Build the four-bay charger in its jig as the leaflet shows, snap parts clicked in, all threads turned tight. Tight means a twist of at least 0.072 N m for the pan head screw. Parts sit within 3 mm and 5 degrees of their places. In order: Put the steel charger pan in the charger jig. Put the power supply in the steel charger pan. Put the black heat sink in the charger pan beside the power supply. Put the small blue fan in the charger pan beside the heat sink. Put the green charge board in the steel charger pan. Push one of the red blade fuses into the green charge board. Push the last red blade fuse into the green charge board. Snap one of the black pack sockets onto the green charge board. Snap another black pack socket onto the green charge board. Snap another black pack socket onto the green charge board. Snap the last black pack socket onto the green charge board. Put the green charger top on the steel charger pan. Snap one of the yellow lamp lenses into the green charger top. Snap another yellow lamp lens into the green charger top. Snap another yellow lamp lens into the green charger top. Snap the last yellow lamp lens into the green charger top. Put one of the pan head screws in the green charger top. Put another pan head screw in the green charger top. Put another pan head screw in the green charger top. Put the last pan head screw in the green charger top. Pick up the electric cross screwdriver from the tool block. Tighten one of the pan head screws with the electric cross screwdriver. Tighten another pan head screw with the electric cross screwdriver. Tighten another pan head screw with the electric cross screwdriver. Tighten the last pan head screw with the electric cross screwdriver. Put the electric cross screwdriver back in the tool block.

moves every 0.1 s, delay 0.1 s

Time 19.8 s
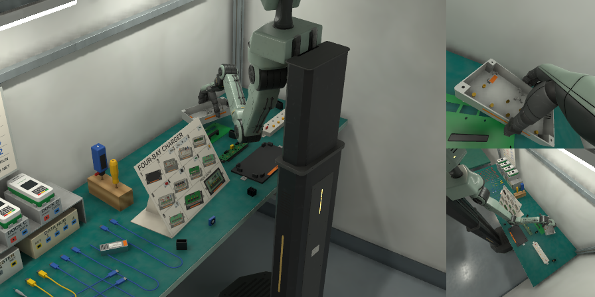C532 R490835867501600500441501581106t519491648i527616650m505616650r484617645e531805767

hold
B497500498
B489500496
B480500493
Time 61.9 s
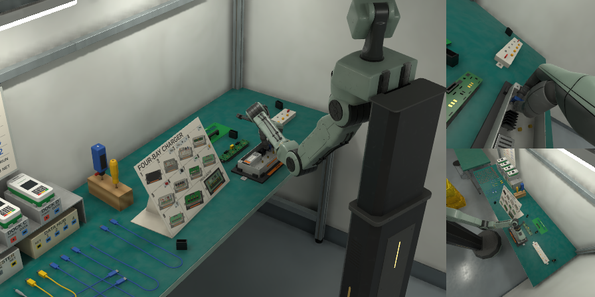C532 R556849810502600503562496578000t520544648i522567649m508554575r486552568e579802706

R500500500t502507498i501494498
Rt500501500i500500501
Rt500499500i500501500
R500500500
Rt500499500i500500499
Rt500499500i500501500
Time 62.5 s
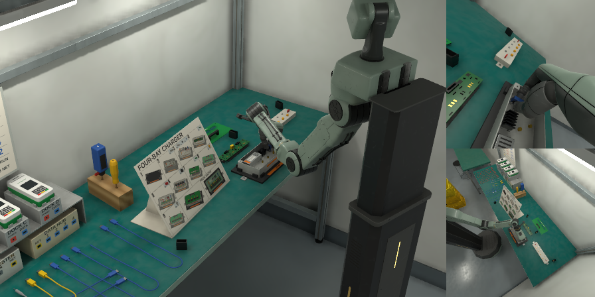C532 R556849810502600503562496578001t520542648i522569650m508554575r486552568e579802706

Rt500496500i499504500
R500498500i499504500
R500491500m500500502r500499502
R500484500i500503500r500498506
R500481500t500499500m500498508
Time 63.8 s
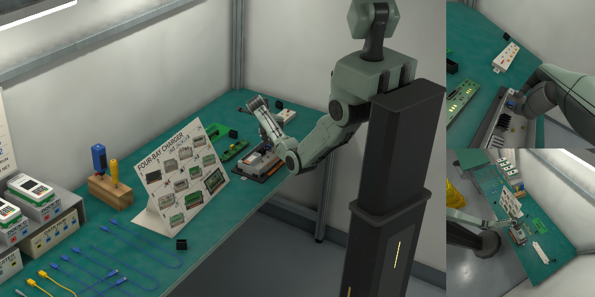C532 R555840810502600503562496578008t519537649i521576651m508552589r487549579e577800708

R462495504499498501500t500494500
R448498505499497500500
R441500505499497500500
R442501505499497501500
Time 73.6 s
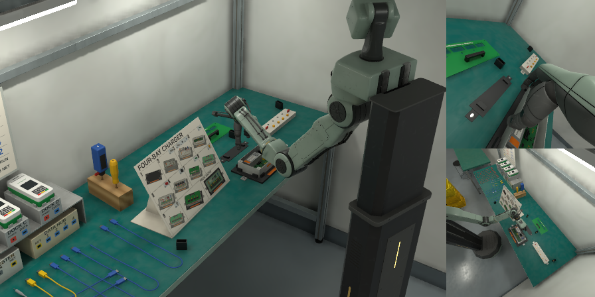C532 R527836799503600501542498591049t520511648i520605650m508553589r487549580e568800702

Rt502510482i501490486
Rt502507487i502491484
Rt501507494i502491490 B501500498
R500500500t500506498i502491495 B505500491
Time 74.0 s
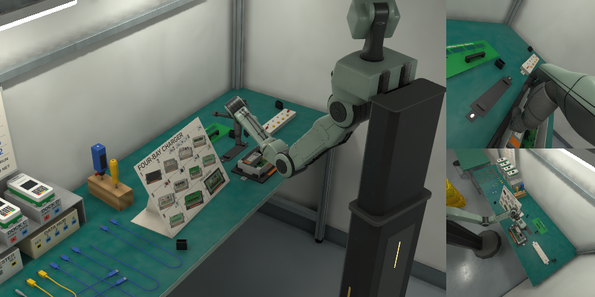C532 R528836799502600501541498591029t522523630i521590633m508553589r487549580e568800702

Rt500503500i501497499 B511500481
Ri500497500 B518500471
R500502502t500499500i500497500 B524499462
R501501502t500502500i500497500 B529499453
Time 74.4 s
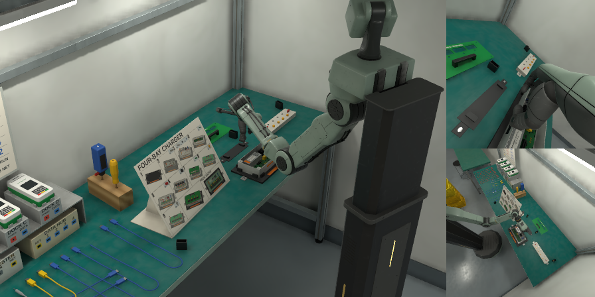C532 R535836809502600501548497588022t522527629i523584631m508553589r487549580e570800712

Rt500501499i500499499 B532499448
Rt501505498i501495498m500500498r500500498 B535498443
Rt500502500i500499500m500500501r500499500 B537498438
R501501501t500501500i500499500m500500501 B538498438
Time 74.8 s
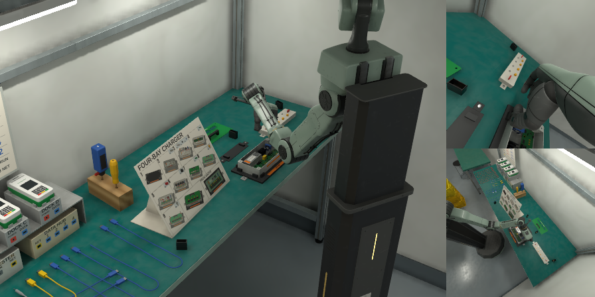C532 R558836833503600501562498579017t522530628i523580630m508553588r487549579e576800732

Rt500501501i500502501r500500501 B538498439
B537498441
Ri500501500 B534498445
R500499499 B529498451
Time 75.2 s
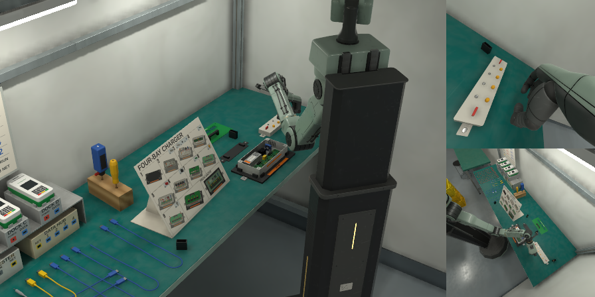C532 R586836855503600500575498566016t523531629i523581630m508553590r487548580e585800752

B525499459
B520499469
R499499499 B514499478
B508500487
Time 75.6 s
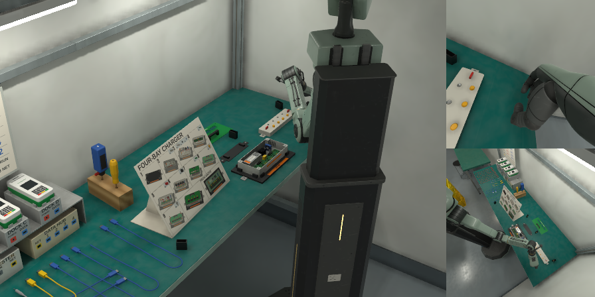C532 R606836865503600500582498557017t523531629i523581630m508553590r487548580e592800762

R498499499
hold
hold
hold
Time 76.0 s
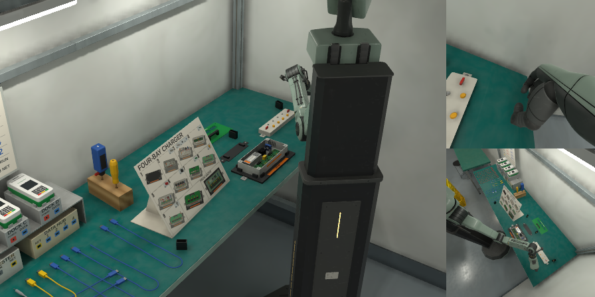C532 R608836866503600500583498555017t523531629i523581630m508553590r487548580e592800763

hold
R494500509500497500500
R486500519501494500500
R477499532501490499500
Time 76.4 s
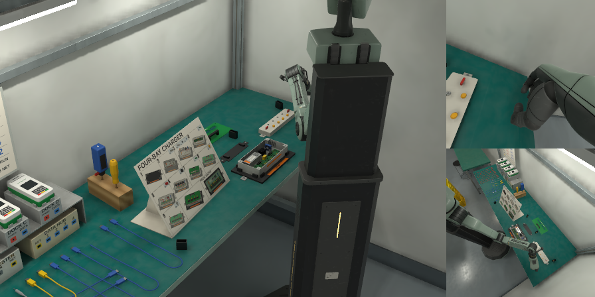C532 R606836869503600500581498558017t522531629i523581630m508553590r487548580e591799765

R470500541501487499500
R469503543502487500500
R471506540502488500500
R476512533502489500500
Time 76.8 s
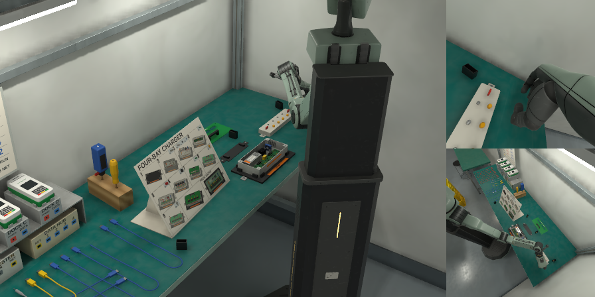C532 R594837886504600501570496572017t522531629i523581630m508553590r487549580e586787777

R482521524502492500500
R489525515502495500500
R495520508
R498512502
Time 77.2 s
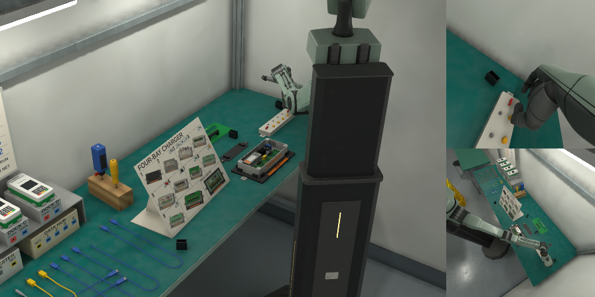C532 R587846896504600503562495578017t522531629i523581630m508553590r487549580e584780783

R499505499
hold
R500501500
hold
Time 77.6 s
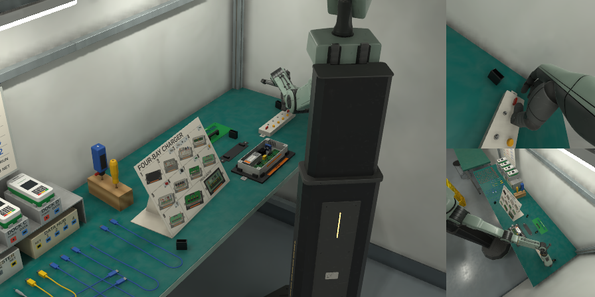C532 R587848896504600504562495578017t522531629i523581630m508553590r487549580e584780783

hold
hold
hold
R500504501500499500500t500503500i500498500
R500509502501499500500t500505500i501495500
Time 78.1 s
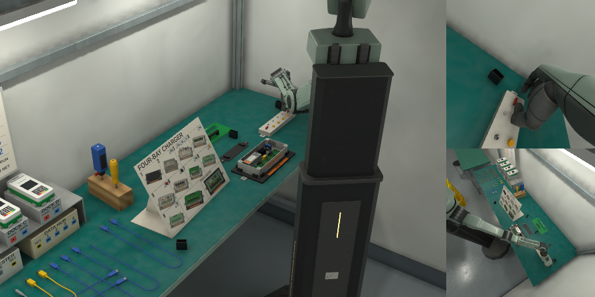C532 R587849896504600504562495579017t522531629i523581630m508553590r487549580e584780783

R500510501
R500508500i501495500
R500504500i500495500
Rt500501500i500495500
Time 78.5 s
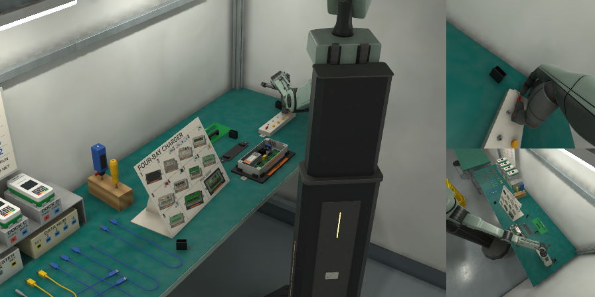C532 R587853896504600504561494579009t523536629i524576630m508553590r487549580e584779784

Rt500502500i500495500
Rt500503500i501495500
Rt500503500i501495500
Rt500501499i500498499m500500499
